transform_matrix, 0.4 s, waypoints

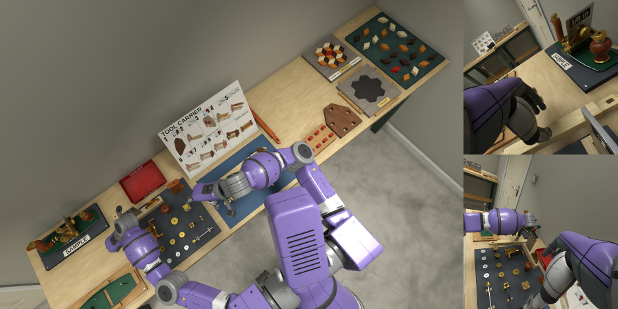R 464 122 302, 0 21 -98, 73 67 15, 61, tips 15 -5 124, 15 99 125, 6 44 74, -10 40 66. L 623 499 52, 5 0 -100, 1 -100 0, 33, tips 15 -23 124, 24 -71 125, 7 -71 125, -10 -40 66. Base. Camera 178 108 1349, 33 -16 -93, -61 -79 -8
right matrix: -0.688 0.726 0.005 0.464 0.710 0.672 0.212 0.122 0.150 0.149 -0.977 0.302; gripper: 0.061; thumb: 0.015 -0.005 0.124; index: 0.015 0.099 0.125; middle: 0.006 0.044 0.074; ring: -0.010 0.040 0.066
left matrix: 0.999 0.005 0.054 0.623 0.005 -1.000 -0.002 0.499 0.054 0.002 -0.999 0.052; gripper: 0.033; thumb: 0.015 -0.023 0.124; index: 0.024 -0.071 0.125; middle: 0.007 -0.071 0.125; ring: -0.010 -0.040 0.066
base: 0.000 0.000 0.000

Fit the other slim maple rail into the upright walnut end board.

right index: 0.015 0.098 0.125
left matrix: 0.998 -0.035 0.055 0.616 -0.035 -0.999 -0.001 0.487 0.055 -0.001 -0.998 0.030
